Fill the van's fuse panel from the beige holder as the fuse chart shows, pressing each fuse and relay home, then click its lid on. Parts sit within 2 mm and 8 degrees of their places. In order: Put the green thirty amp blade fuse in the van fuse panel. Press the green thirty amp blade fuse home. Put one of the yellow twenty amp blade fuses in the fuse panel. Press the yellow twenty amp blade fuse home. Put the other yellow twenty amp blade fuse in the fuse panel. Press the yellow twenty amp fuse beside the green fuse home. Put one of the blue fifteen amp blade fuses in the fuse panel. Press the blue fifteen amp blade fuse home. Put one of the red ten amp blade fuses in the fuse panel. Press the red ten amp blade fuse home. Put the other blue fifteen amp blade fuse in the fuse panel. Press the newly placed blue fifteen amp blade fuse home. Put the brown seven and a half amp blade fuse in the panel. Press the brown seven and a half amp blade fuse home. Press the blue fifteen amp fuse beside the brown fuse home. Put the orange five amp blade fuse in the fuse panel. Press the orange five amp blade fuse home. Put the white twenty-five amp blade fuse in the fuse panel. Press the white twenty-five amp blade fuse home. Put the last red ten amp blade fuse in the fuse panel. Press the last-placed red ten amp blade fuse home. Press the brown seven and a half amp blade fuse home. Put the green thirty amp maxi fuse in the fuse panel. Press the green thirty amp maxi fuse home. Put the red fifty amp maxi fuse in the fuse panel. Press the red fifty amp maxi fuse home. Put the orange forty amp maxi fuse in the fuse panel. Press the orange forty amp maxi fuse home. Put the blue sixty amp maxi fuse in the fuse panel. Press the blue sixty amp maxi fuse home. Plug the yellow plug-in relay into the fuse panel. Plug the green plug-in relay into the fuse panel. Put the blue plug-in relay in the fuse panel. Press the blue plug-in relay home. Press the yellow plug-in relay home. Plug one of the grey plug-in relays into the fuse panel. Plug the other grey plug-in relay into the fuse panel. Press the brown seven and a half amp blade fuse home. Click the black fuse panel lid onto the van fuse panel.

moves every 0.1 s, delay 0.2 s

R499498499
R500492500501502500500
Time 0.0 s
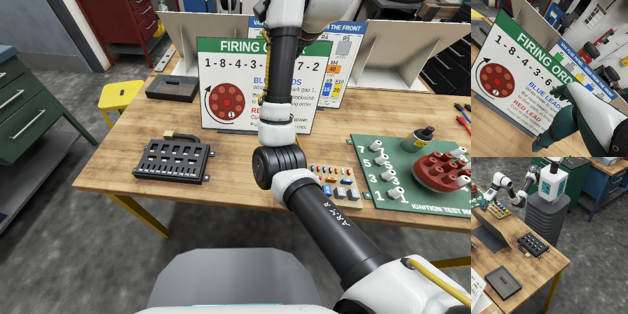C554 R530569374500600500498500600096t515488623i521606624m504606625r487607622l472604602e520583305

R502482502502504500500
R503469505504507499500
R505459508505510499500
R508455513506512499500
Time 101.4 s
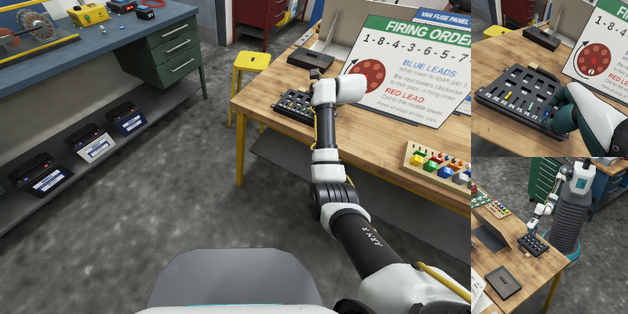C554 R575619392478596515556500583006t516531625i516560625m507544563r490541557l478541552e555605293

R499483500m500500502
R499481499499500499500r500500502
R500482498498500496500
R501486497496500493500
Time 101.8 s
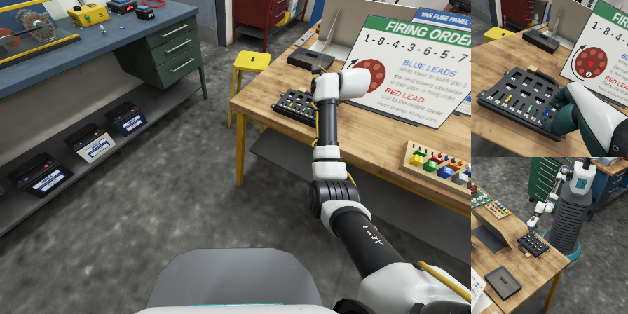C554 R575614392478596515556500583007t516531624i515561625m507544564r490542557l478541552e555603294

R502492497495500490500
R502495497494500488500
R501498497495500489500
R501499497495501490500
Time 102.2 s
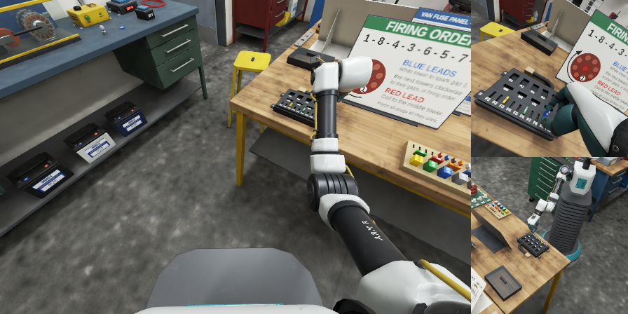C554 R576609391488599510556498583007t516531624i515561625m507544565r490542559l478541552e552600298

R501499497497501493500
R501499497498500495500
hold
hold
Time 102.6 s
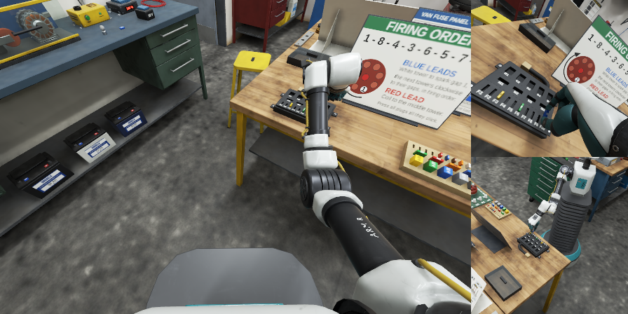C554 R578609390500600504557496582007t516531624i515561625m507544565r490542559l478541552e549599299

hold
R499506500t501508498i501492498m500500501l501500501
R499512500499500500500t501511497i502489497m499500500r500500499l501500500
R499515499m500500499r500501498l500500499
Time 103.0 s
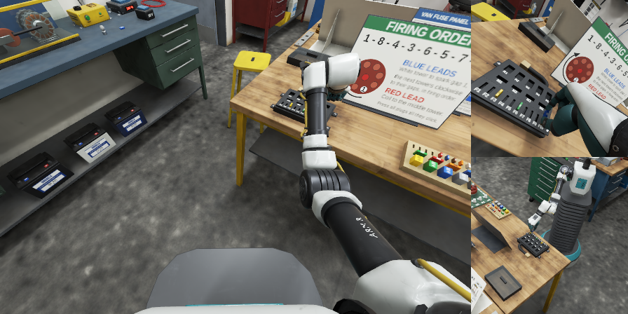C554 R578610390502600504556496583007t516531624i515561625m507544565r490542559l478541553e549599299

R499512499i502488496m500501498
R499510499l500501499
R499507499r500500499
hold
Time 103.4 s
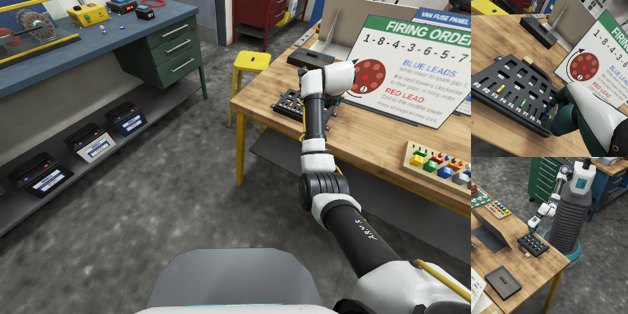C554 R578616390502600502556497583007t516531624i516560625m507545564r490543557l478541552e549601297

hold
R499498499
hold
hold
R499499499t502514496i502487496m500500499
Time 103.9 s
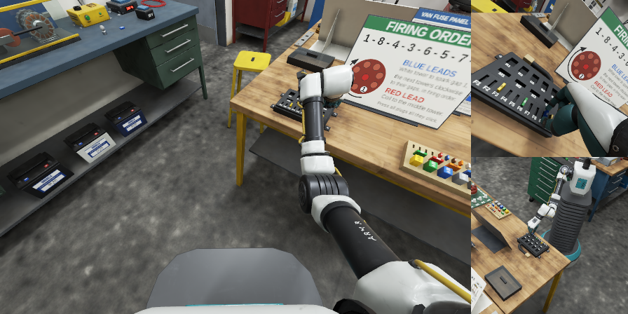C554 R578618390502600502556497583007t516531624i516560625m507545564r490543556l478542551e549602297

R500500499
R500501499
R500502499t501514496i502486495
Rt501516495i502484494
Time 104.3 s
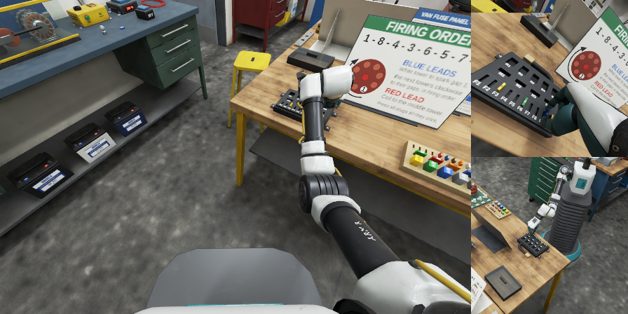C554 R578618390502600503556497583006t516531624i516560626m507545563r490543556l478542551e549602297

Rt501519494i503482493
Rt502522492i504479491
Rt503525491i505476490
Rt503528489i505474488
